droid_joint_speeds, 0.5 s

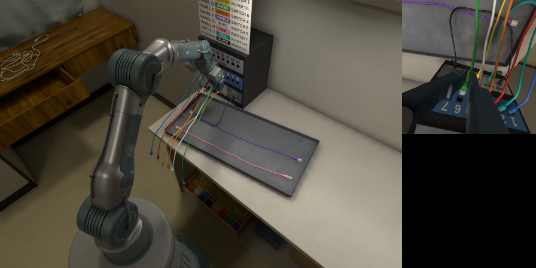R joints -20 39 81 -11 40 27, 719 219 905, 37 0 -93, 0 100 0, 10. Torso joints 73. Base. Camera 61 -424 1681, 40 50 -77, 70 -71 -9

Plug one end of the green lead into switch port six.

[0.01, 0.04, -0.04, 0.00, 0.00, -0.01, 1.00, 0.000, 0.000, 0.000, 0.000]
